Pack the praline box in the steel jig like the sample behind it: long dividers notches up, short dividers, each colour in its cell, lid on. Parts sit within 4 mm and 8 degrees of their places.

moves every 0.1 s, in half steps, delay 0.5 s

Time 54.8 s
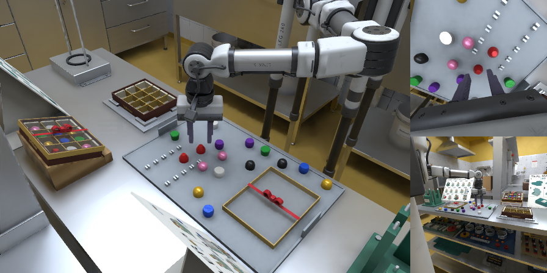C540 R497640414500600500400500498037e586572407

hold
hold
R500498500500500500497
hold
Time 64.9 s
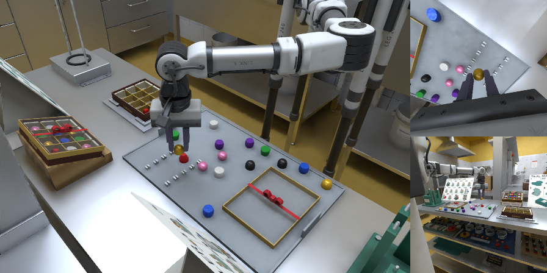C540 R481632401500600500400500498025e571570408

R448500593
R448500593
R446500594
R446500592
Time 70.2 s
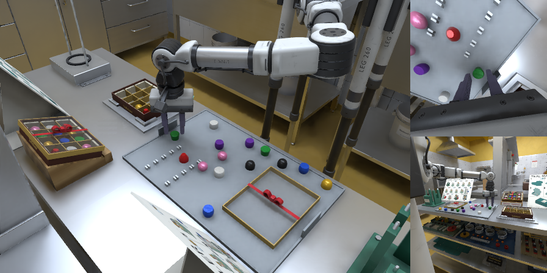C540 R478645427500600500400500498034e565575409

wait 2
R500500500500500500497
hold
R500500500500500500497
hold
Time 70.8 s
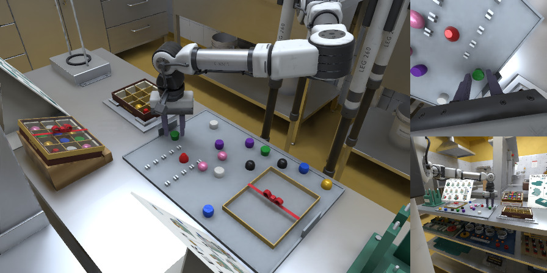C540 R478646427500600500400500498031e565575409

R500500500500500500497
hold
hold
hold
R500478500
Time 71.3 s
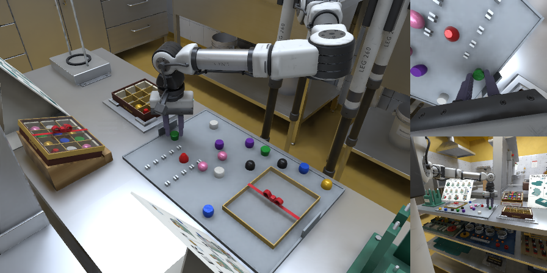C540 R478646427500600500400500498026e565575409

R498454502
R487430514
R472426532
R448448554
R431480572
R423498582
R423502582
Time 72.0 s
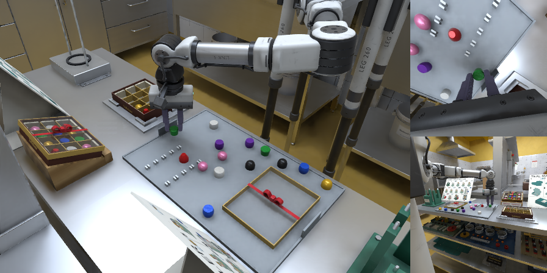C540 R477637428500600500400500498026e565571409

R423500582
R423500582
R423502582
R428508577
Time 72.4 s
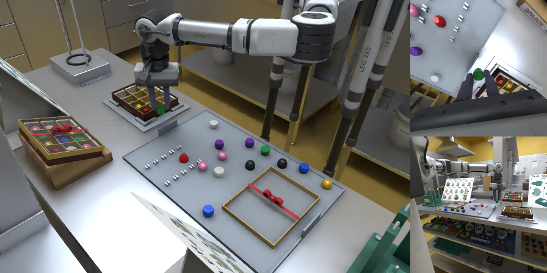C540 R464631442500600500400500498026e549567414

R448528558
R468550533
R488550512
R497536504
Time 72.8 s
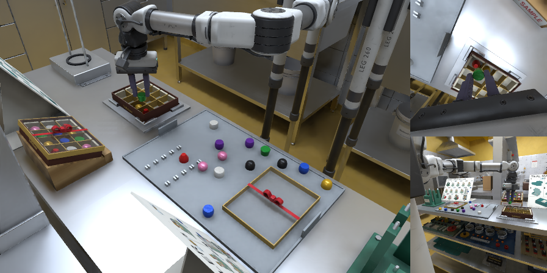C540 R448631459501600500400501498026e530568424

R500518500
R500508498
R500502498
hold
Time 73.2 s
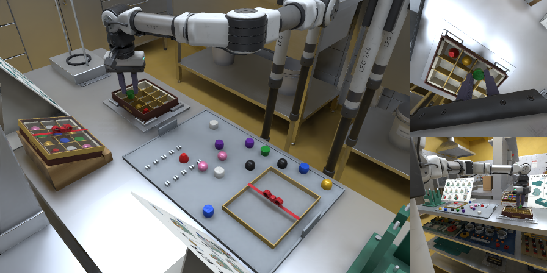C540 R440639467501600500400501498026e521572431

hold
hold
hold
R500500500500500500504
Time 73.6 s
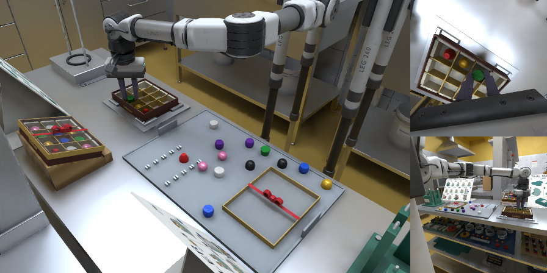C540 R440641467500600500400500498026e521574431

hold
hold
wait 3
R500478500
R507458493500500500507
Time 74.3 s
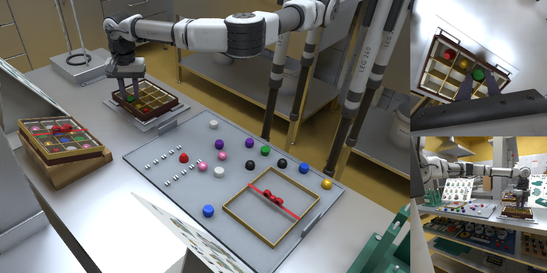C540 R440641467500600500400500498030e521574431

R533458471
R562474446
R579488430
R583496429
R585500429e592500449
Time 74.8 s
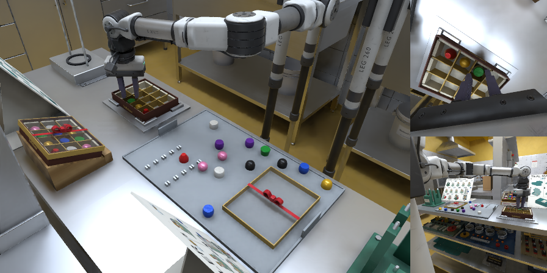C540 R440637467500600500400500498030e522571430

R585500427e593502455
R586500425e598500460
R584500425e597496468
R585500427e598498474
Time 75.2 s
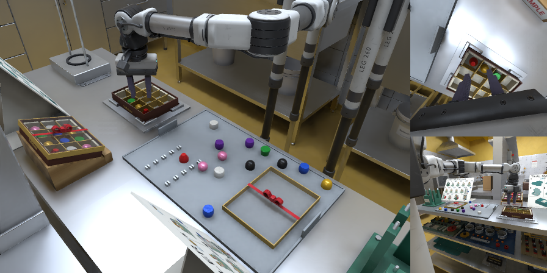C540 R458634452500600500400500498037e538568419

R585500427
R583500427
R583500427
R585500427
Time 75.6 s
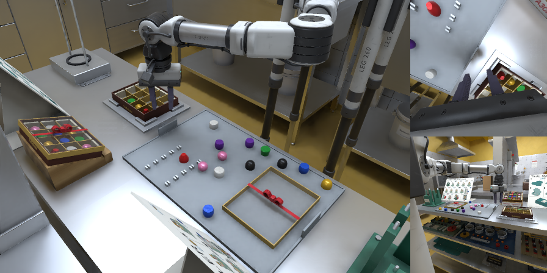C540 R473634439500600500400500498037e559568411

R585500427
R581506429
R574514435
R550528458
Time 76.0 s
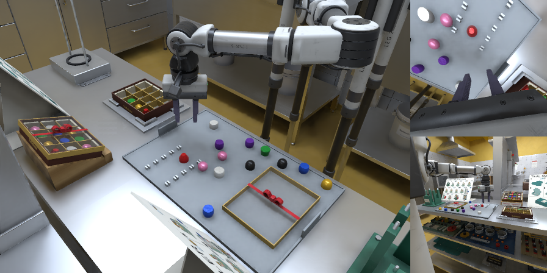C540 R491634424500600500400500498037e580568407

R526534480
R507526493
R500512498
hold
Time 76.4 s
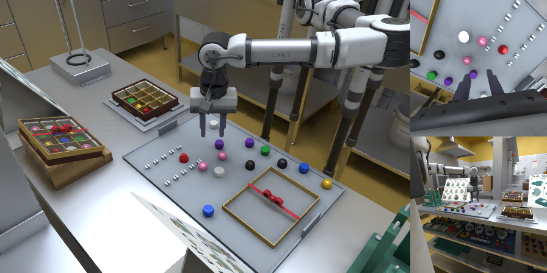C540 R509635409500600500400500498037e598568409

hold
hold
hold
hold
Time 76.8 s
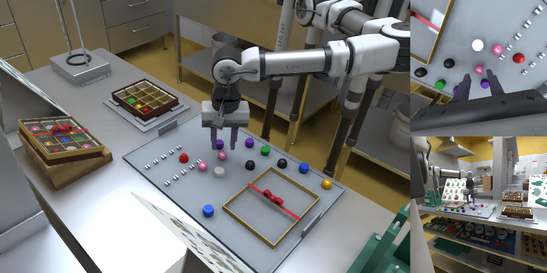C540 R512640406500600500400500498037e601571409

R500514500500500500497
R498528500
R498532500
R500528498
hold
R500506500
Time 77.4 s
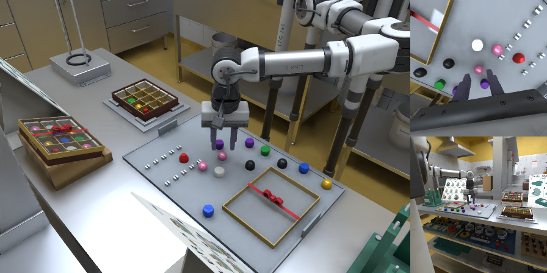C540 R512641407500600500400500498037e601571409

hold
R500500500500500500497
hold
hold
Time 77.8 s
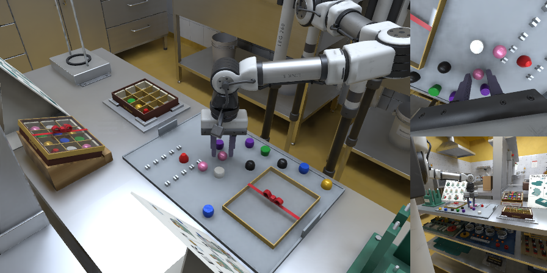C540 R512646406500600500400500498034e600574409

R500500500500500500497
hold
R500500500500500500497
hold
R500500500500500500497
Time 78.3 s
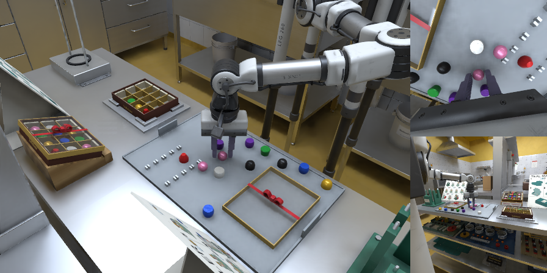C540 R512646406500600500400500498027e600574409

hold
hold
hold
hold
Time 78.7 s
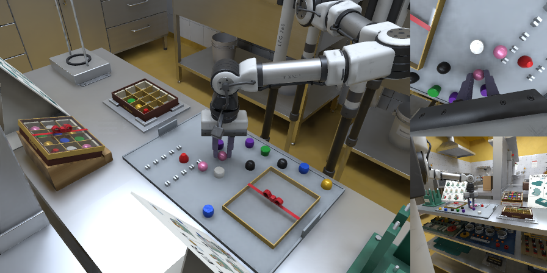C540 R512646406500600500400500498025e600574409

R500478500
R498454502
R486432514
R469426529
R443450549
R424480564
R417498573e410506493
R416500575
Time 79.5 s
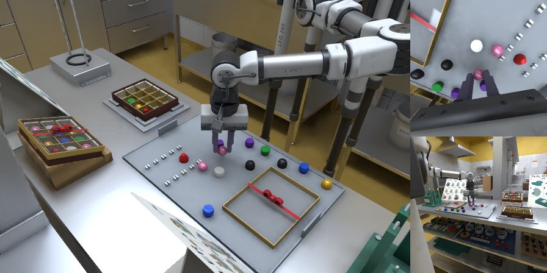C540 R511638407500600500400500498025e600570409

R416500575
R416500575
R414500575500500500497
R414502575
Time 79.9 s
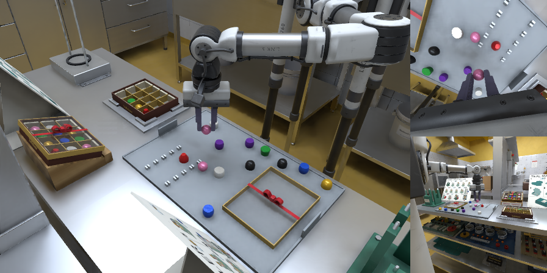C540 R496632420500600500400500498025e585567408

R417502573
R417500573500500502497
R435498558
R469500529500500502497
